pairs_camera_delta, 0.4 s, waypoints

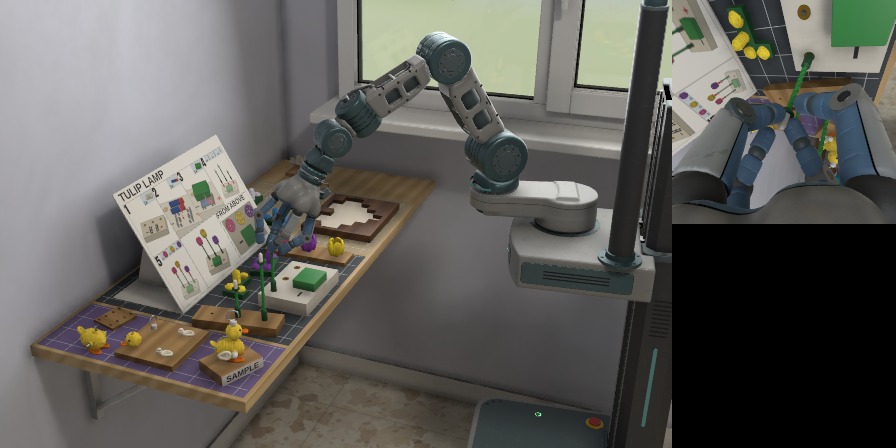R -137 39 1837, -50 84 20, 20 34 -92, 4, tips 0 -11 158, 27 0 157, 0 12 159, -27 0 158. Base. Camera 967, -2 -91 -42

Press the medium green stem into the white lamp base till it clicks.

position x=+0 y=+3 z=+1 rotation rx=-0.1 ry=+0.0 rz=-0.2 grip=+7 thumb thumb_x=+0 thumb_y=-7 thumb_z=+2 index index_x=+5 index_y=+0 index_z=+0 middle middle_x=+0 middle_y=+2 middle_z=-1 ring ring_x=-5 ring_y=+0 ring_z=+0 | base forward=+0 left=+0 turn_left=+0.0
